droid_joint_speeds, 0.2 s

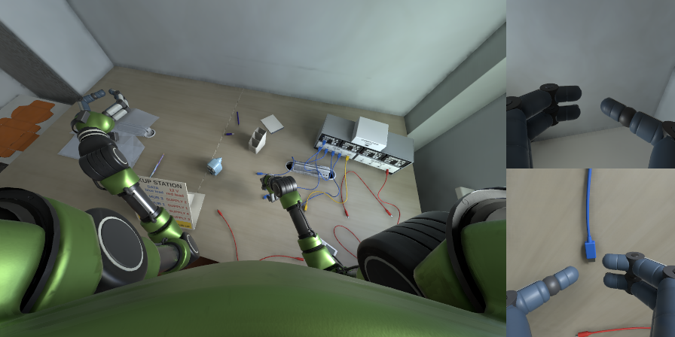R joints -20 -16 112 10 -57 170, 405 -82 810, -4 7 -100, -87 -49 0, 25, tips 0 -21 129, 12 20 131, -12 20 130. L joints 35 0 141 -1 -40 -89, 553 421 1313, 99 -9 13, 8 99 11, 20, tips 0 19 129, 12 -18 130, -12 -18 130. Torso joints 667. Base. Head 0 62. Camera 112 -14 1654, 46 1 -89, 0 -100 -1

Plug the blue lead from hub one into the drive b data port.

[0.00, 0.00, -0.23, 0.03, 0.22, -0.05, 0.81, 0.000, 0.000, 0.000, 0.000, 0.000, 0.000, 0.000, 0.000, 0.000, 0.00, 0.00, 0.00, 0.00, 0.00, 0.00, 0.84, 0.000, 0.000, 0.000, 0.000, 0.000, 0.000, 0.000, 0.000, 0.000, 0.000, 0.000, 0.000, 0.00, 0.00, 0.00]
